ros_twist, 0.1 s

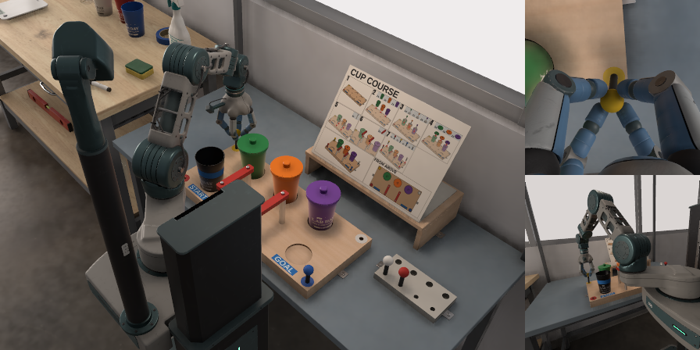R 352 -484 71, 0 0 -100, 62 -79 0, 22, tips 0 -21 156, 21 0 156, 0 20 156, -20 0 156. Base. Camera -794 437 1226, 55 -49 -68, -67 -74 0

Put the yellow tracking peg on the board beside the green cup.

twist: {linear: {x: 0.000, y: -0.002, z: -0.030}, angular: {x: 0.00, y: 0.00, z: 0.00}}
gripper: {position: 0.007}
thumb: {thumb_x: 0.000, thumb_y: 0.000, thumb_z: 0.000}
index: {index_x: 0.000, index_y: 0.000, index_z: 0.000}
middle: {middle_x: 0.000, middle_y: 0.000, middle_z: 0.000}
ring: {ring_x: 0.000, ring_y: 0.000, ring_z: 0.000}
cmd_vel: {linear: {x: 0.000, y: 0.000}, angular: {z: 0.00}}
